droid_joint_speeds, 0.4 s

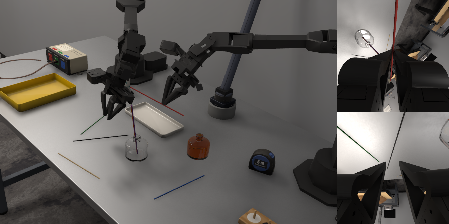R joints 52 26 84 -23 64 69, 424 -126 86, 37 -10 -92, 15 99 -5, 24. L joints 60 7 93 -37 54 0, 389 96 219, 66 -17 -73, 74 31 60, 2. Camera 1062 784 729, -62 -62 -49, -73 68 6

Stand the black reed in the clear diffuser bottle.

[-0.14, 0.28, -0.22, 0.45, 0.11, 0.48, 0.63, 0.27, 0.06, 0.05, -0.79, 0.08, -1.06, 1.00]
